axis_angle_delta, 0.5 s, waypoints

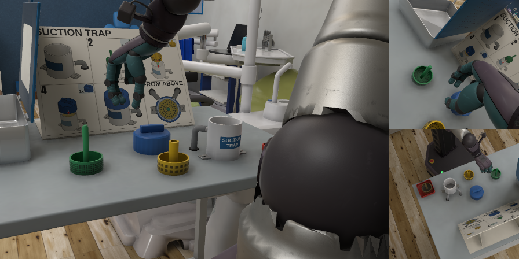R 555 -157 143, 0 0 -100, 99 15 0, 29, tips 14 24 125, 24 69 125, 7 69 125, -10 40 66, -21 39 60. Camera -52 284 312, 66 -70 -29, -72 -70 5

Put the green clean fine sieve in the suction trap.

position: 4.0 7.1 -2.0; rotation: 0.07 -0.01 1.00 6.7; thumb: 0.0 0.1 -0.1; index: 0.0 0.1 0.0; middle: 0.0 0.0 0.0; ring: 0.0 0.0 0.0; little: 0.0 0.0 0.0
